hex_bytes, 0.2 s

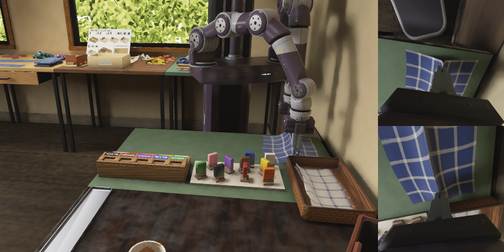R 379 479 1008, 0 100 -1, 98 -1 -18, 2. L 411 479 1200, 0 100 0, 98 0 -17, 2. Base. Camera 525, 0 36 93, 100 0 0

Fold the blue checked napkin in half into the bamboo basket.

7FC80C694800800800FC57F880B69A800800800F84800800800
